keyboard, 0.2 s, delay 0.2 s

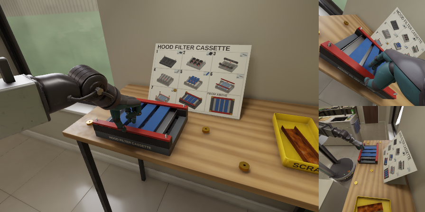R -127 338 474, 6 100 2, 40 -4 92, 33, tips 15 24 122, 24 71 123, 7 72 123, -8 29 70, -18 31 61. Base. Camera 425, -3 50 86, 100 6 0

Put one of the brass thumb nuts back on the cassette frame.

> a1 r4 w1 q1 z3 thumb 0 -1 1 index 0 1 0 middle 0 2 0 ring 0 1 2 little 0 0 1
